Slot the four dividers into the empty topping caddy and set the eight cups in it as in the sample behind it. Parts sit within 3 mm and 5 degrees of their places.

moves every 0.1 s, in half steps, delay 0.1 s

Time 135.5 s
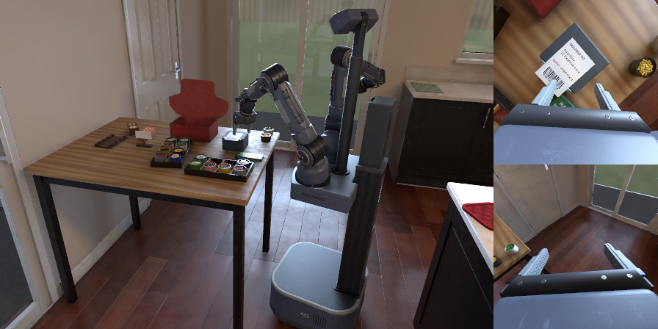C525 R644623764456550575586500550110e611563679 L493666696483594530588501547075e528575614

L577504575500506500500
L577506575500504500500
L579510576500504500500
L576516573499506498500
L570522568499508498500
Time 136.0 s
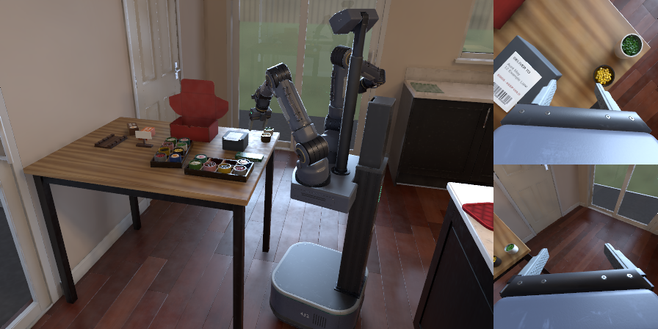C525 R644623764456550575586500550110e611563679 L514667718485594531590501544075e534578632

L552530551500506500500
L533532531500506500500
L517520513502504499500
hold
hold
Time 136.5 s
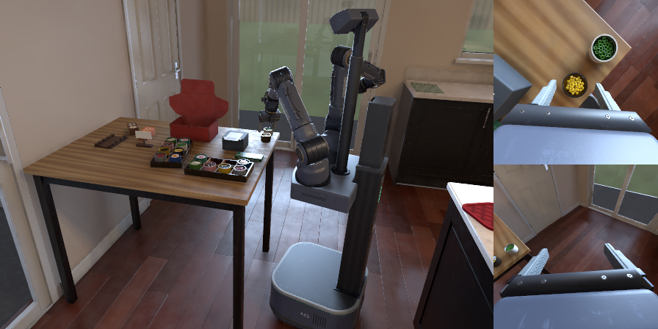C525 R645623764456550575586501550110e611563679 L528675732487594530592500538075e537584645

hold
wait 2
L498498497
L496498495
hold
hold
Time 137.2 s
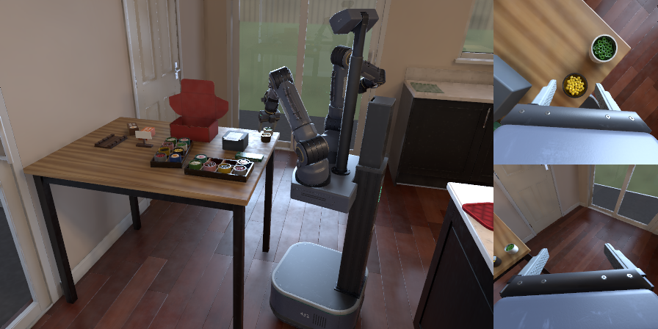C525 R645623764456550575586501550110e611563679 L528675732487594531592500538075e537583644

hold
L500518497e492508506
L502534496
L500538497
L502532499500500500477
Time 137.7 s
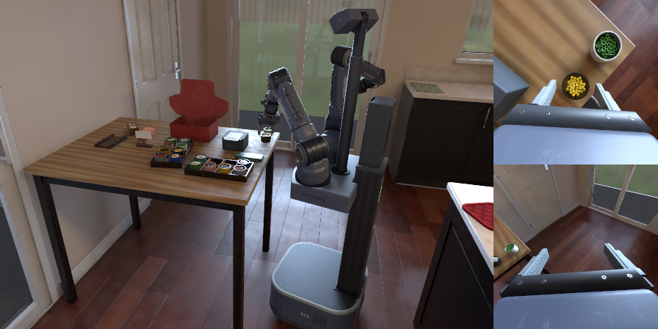C525 R645623764456550575586501550110e611563679 L528680732487594531592500538075e536585645

L502518499
hold
L500500497
hold
hold
L500500497500500500494
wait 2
L499474496
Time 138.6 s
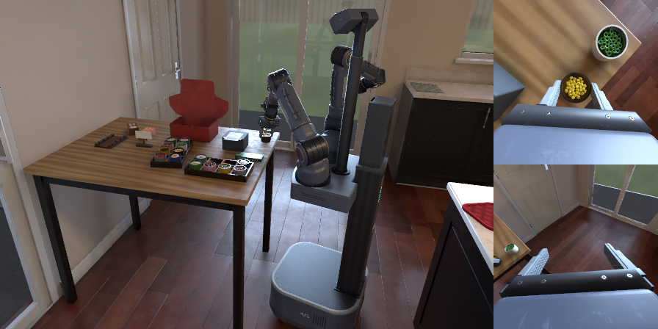C525 R645623764456550575586501550110e611563679 L528683732487594531592500538057e536586647

L497448490
L489428471501498502500
L479422451500496500500
L466432430500496500500
L458452416500496500500
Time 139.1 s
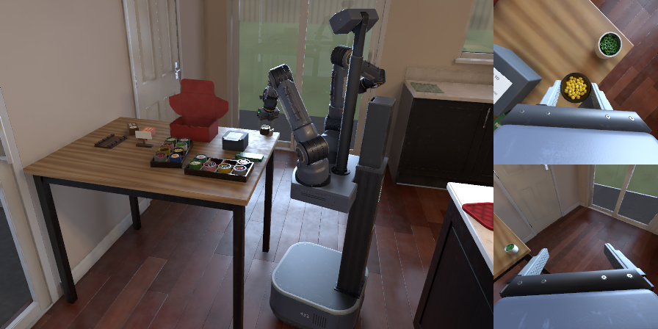C525 R645623764456550575586501550110e611563679 L525668725487594531592500540057e536580638

L454466404500496500500
L453476403500496500500
L452486404500496500500
L452492404500496500500
L452494404500496500500
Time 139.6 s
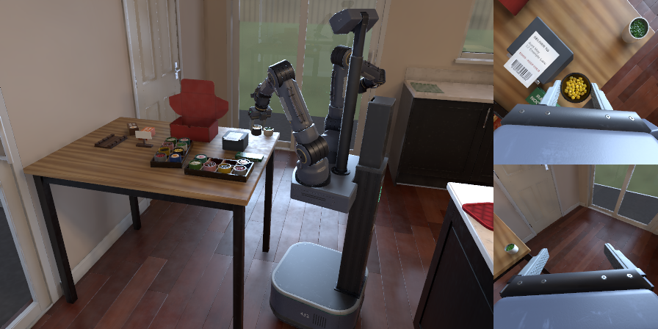C525 R645623764456550575586501550110e611563679 L512661699485594531590500543057e534572614

L450496402497496500500
L450500402
L448504402500496500500
L450506405
L449508404500496500500
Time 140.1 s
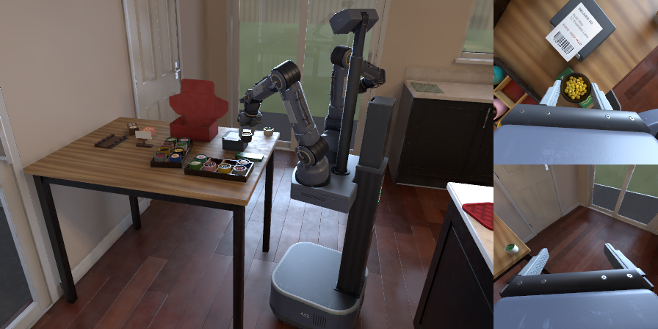C525 R644623764456550575586501550110e611563679 L500661676485594530589500546057e537570595

L450510405498496501500
L451512407498496501500
L450516405500496500500
L450518412500494500500
L461522430500494500500
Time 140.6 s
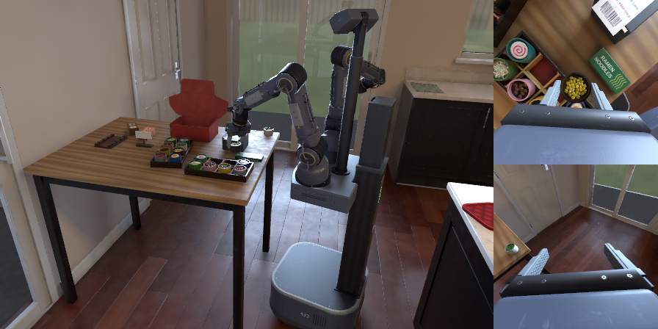C525 R644623763456550575586501550110e611563679 L485665647484594529587500549057e541569583

L474522452498496501500
L488514477498498501500
hold
hold
L503498500
hold
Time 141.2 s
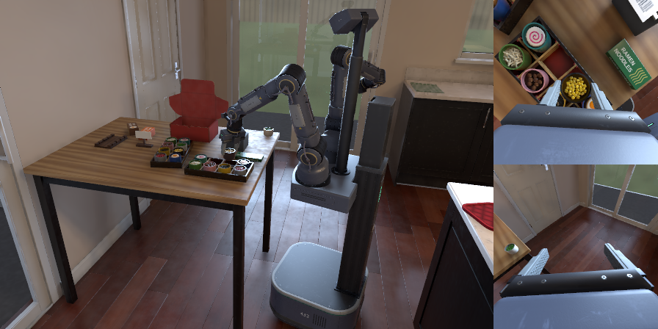C525 R644623763456550575586500550110e611563679 L480669639483594528586500552057e540570581

hold
L503500500
hold
L501500502
L501498502
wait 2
L502516499
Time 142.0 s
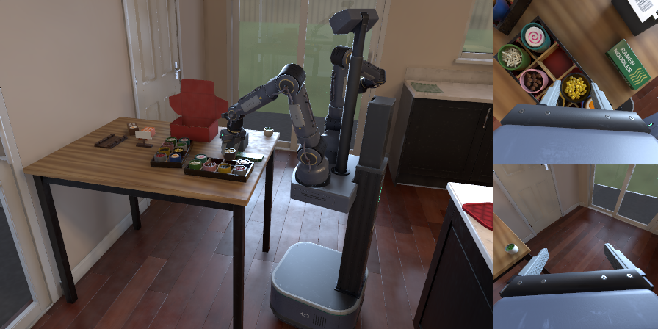C525 R644623763456550575586500550110e611563679 L480669639483594528586500551057e540570581

L500534497
L500546497
L502546499
L503536500
L500522500500500500510
